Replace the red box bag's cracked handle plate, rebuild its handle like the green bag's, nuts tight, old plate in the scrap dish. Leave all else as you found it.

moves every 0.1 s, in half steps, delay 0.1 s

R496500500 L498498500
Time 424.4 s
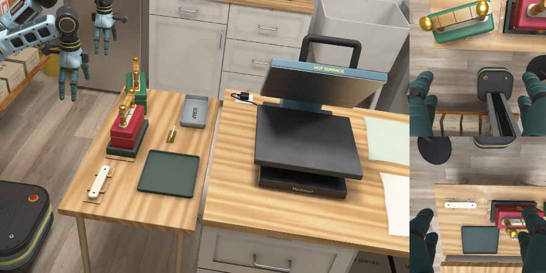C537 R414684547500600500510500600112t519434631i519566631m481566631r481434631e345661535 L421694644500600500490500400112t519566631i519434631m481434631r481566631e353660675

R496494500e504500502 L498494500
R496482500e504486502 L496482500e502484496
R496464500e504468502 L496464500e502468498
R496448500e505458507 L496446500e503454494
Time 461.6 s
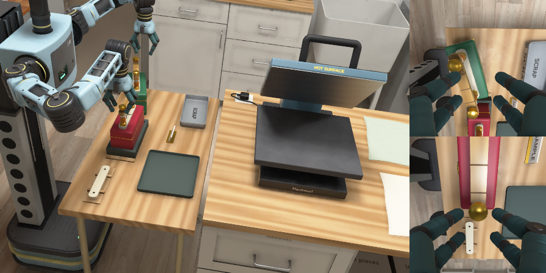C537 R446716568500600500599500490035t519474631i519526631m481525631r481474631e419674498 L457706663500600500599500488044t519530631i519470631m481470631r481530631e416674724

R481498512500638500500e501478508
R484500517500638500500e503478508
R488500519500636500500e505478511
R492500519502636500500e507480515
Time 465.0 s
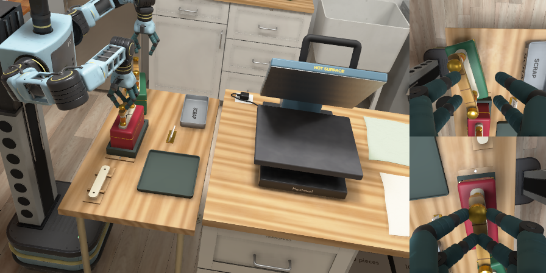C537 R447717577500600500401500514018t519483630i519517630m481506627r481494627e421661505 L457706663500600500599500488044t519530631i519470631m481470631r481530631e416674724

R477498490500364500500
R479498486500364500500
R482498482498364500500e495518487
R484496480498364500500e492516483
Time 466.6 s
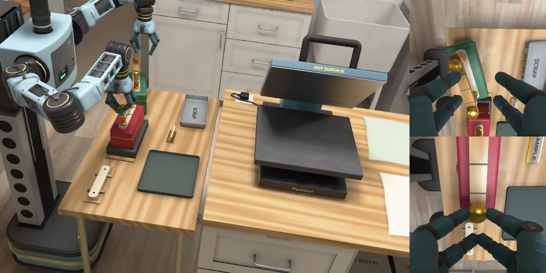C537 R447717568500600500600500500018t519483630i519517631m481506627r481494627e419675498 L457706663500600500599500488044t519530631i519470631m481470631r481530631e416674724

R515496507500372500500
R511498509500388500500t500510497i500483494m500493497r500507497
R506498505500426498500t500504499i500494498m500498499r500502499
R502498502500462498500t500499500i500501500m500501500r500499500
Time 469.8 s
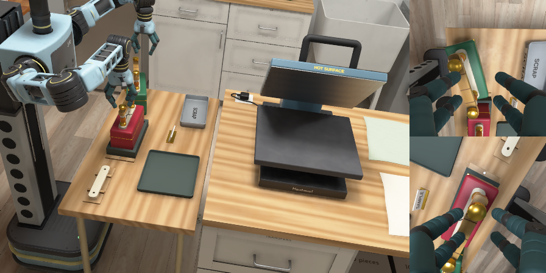C537 R445716577500600500405500468036t519474631i519526631m481526631r481474631e421662505 L457706663500600500599500488044t519530631i519470631m481470631r481530631e416675724

R517504494500628500500
R513506491500612498500e494482501
R509504493500574498500
R502502496500538498500
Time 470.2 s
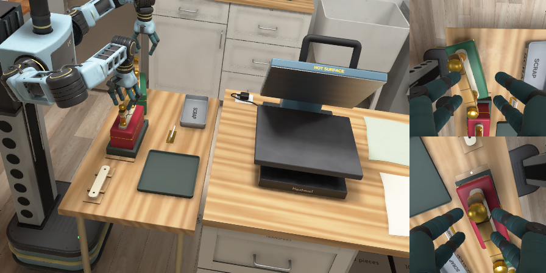C537 R449716577500600500411500545036t519474631i519526631m481526631r481474631e420659506 L457706663500600500599500488044t519530631i519470631m481470631r481530631e416675724

hold
R498500498
hold
hold
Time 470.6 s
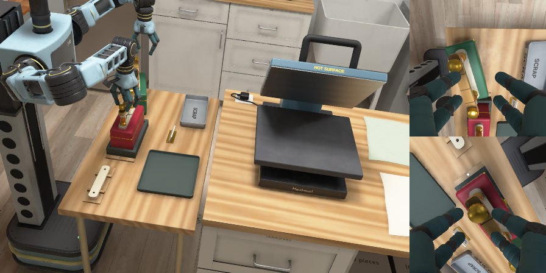C537 R450717576500600500425501566036t519474631i519526631m481526631r481474631e420658506 L457706663500600500599500488044t519530631i519470631m481470631r481530631e416674724

Rt500512500i500488500m500488500r500512500
Rt500505499i500494499m500494499r500506499
Rt500504500i500497500m500496500r500504500
Rt500505500i500499500m500495500r500505500
Rt500505500i500501500r500504500
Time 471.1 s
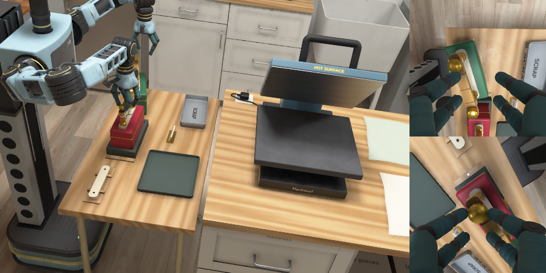C537 R450717576500600500425501566024t519480631i519520631m481519631r481481631e420658506 L457706663500600500599500488044t519530631i519470631m481470631r481530631e416674724

Rt500503500r500505500
Rt500505498i500493498m500495498r500505498
Rt500511496i500484495m500487495r500513495
Rt500516493i500476490m500481490r500519490
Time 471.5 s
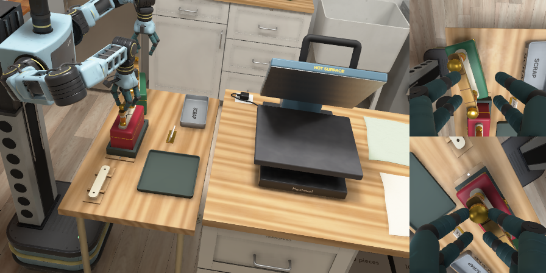C537 R450717576500600500425501566021t519483632i519521631m481515631r481486631e420658506 L457706663500600500599500488044t519530631i519470631m481470631r481530631e416674724

Ri500478491m500484492r500516492
R494498501500478500500t500517493i500477490m500488494r500512494
R489498505500442500500r500511495
R483498506500404500500
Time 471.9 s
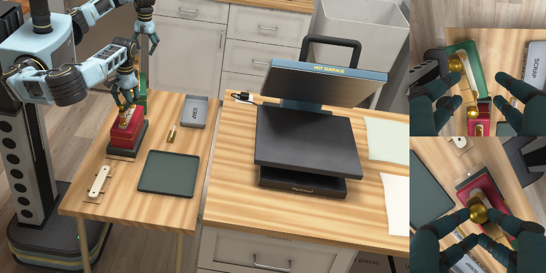C537 R449717576500600500420500560018t519484631i519518631m481506627r481494627e420658506 L457706663500600500599500488044t519530631i519470631m481470631r481530631e416674724

R477496506500376500500
R474496502500362500500
R474498498500356500500e501518492
R475498492500354500500e497518490
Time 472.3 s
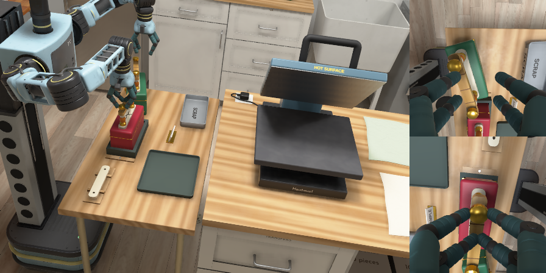C537 R446717577500600500400500491018t519484631i519518631m481506627r481494627e421662505 L457706663500600500599500488044t519530631i519470631m481470631r481530631e416674724

R477498488500354500500e495518487
R480498482500354500500
R484498478498354500500
R488498475498354500500
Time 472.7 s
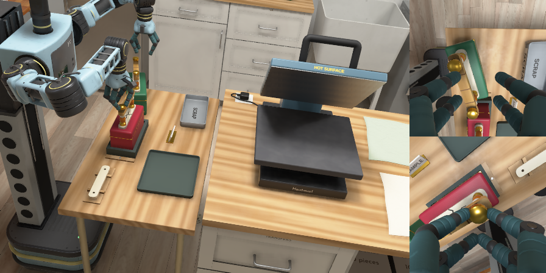C537 R443717575500600501443500418018t519484631i519518631m481506627r481494627e420665502 L457706663500600500599500488044t519530631i519470631m481470631r481530631e416675724

R492498473500354500500
R499498472500354500500e490520483
R503496472500354500500e491520485
R508496475500354498500e491514487
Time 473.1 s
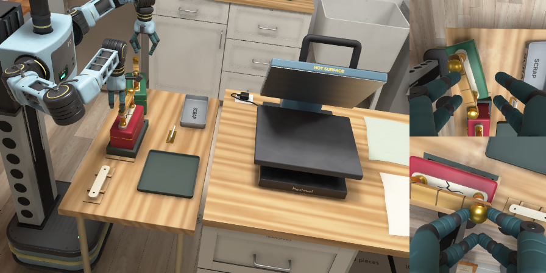C537 R442717572500600500528500404018t519484631i519518631m481506627r481494627e419670499 L457706663500600500599500488044t519530631i519470631m481470631r481530631e416675724

R512498479500354498500
R518498484500354498500
R519498488500354500500
R521496490500354500500
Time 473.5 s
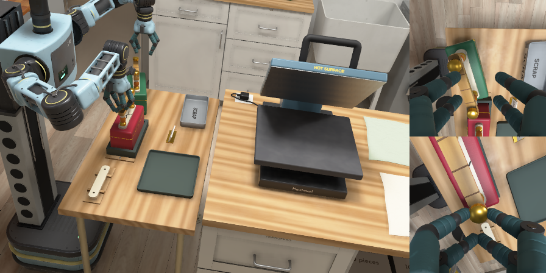C537 R444717569500600500592500460018t519484631i519518631m481506627r481494627e418673498 L457706663500600500599500488044t519530631i519470631m481470631r481530631e416674724

R522496496500354500500e509510507
R520498502500360498500
R518496506500368498500
R511496507500398498500
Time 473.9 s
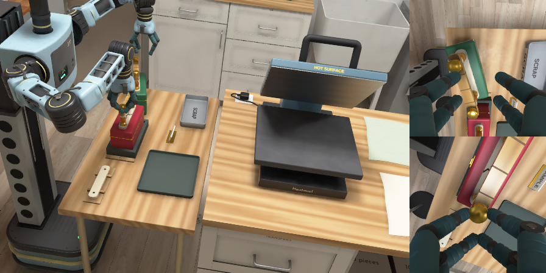C537 R448717568500600500590500543018t519484631i519518631m481506627r481494627e419675499 L457706663500600500599500488044t519530631i519470631m481470631r481530631e416674724

R506498505500440500500
hold
R500500500
hold
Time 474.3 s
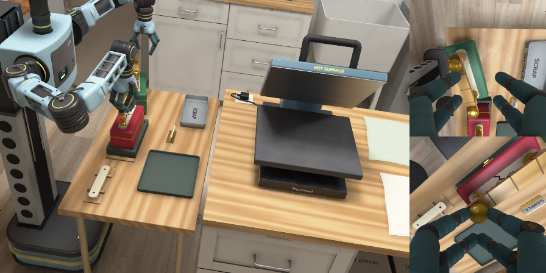C537 R450716569500600500569500572018t519484631i519518631m481506627r481494627e421677500 L457706663500600500599500488044t519530631i519470631m481470631r481530631e416674724

hold
R498496498
R498494498
R498490498
